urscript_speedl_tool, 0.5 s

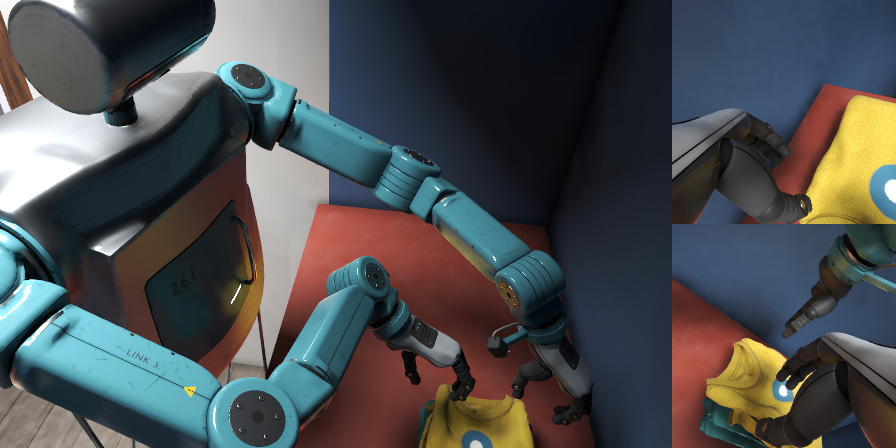R 162 727 504, 13 99 -5, 91 -14 -38, 48, tips 15 15 124, 21 78 126, 4 79 125. L 314 724 467, -16 98 9, -86 -18 48, 48, tips 15 -15 124, 21 -78 125, 4 -78 125. Base. Camera 886, 1 63 78, 100 -1 0

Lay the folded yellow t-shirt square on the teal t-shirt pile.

speedl(in_tool([-0.012, -0.068, -0.055, 0.05, 0.00, 0.01]), a=5) # right
rq_move(127) # right
set_thumb([0.000, 0.000, 0.000]) # right
set_index([0.000, 0.000, 0.000]) # right
set_middle([0.000, 0.000, 0.000]) # right
speedl(in_tool([0.004, 0.106, -0.084, 0.03, 0.00, 0.04]), a=5) # left
rq_move(127) # left
set_thumb([0.000, 0.000, 0.000]) # left
set_index([0.000, 0.000, 0.000]) # left
set_middle([0.000, 0.000, 0.000]) # left
set_base([0.000, 0.000, 0.000])
